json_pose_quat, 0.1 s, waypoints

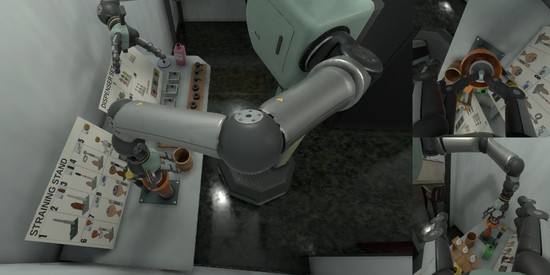R 510 -121 1296, -18 98 -11, 92 21 33, 126, tips 0 -75 145, 23 74 147, 0 74 147, -23 74 147. L 607 163 1084, 2 1 -100, 100 1 2, 5, tips 0 12 144, 23 -79 145, 0 -11 146, -23 -78 145. Base. Camera 500 471 1794, -13 -45 -88, -92 38 -6
{"right": {"position": [0.510, -0.121, 1.296], "rotation": [0.432, -0.373, -0.645, -0.508], "gripper": 0.126, "thumb": [0.000, -0.075, 0.145], "index": [0.023, 0.074, 0.147], "middle": [0.000, 0.074, 0.147], "ring": [-0.023, 0.074, 0.147]}, "left": {"position": [0.607, 0.163, 1.084], "rotation": [0.002, 0.705, 0.709, 0.010], "gripper": 0.005, "thumb": [0.000, 0.012, 0.144], "index": [0.023, -0.079, 0.145], "middle": [0.000, -0.011, 0.146], "ring": [-0.023, -0.078, 0.145]}, "base": [0.000, 0.000, 0.000]}

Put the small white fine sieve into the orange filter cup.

{"right": {"rotation": [0.432, -0.373, -0.646, -0.508]}, "left": {"position": [0.606, 0.163, 1.080], "rotation": [0.000, 0.705, 0.709, 0.008], "gripper": 0.000, "thumb": [0.000, -0.004, 0.136], "middle": [0.000, 0.015, 0.131]}, "base": [0.000, 0.000, -0.001]}
